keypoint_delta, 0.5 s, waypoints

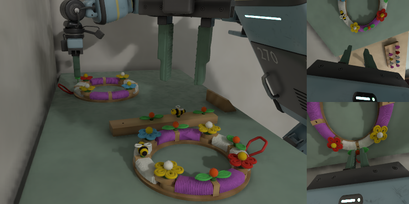R -262 228 940, 0 100 0, 26 0 -96, 13. L 41 85 360, -1 100 0, 93 1 -37, 36. Base. Camera 305, 1 33 94, 100 -2 0

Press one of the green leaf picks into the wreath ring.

R501524500503499488496499513 L500500500500500500500500500 B500500500
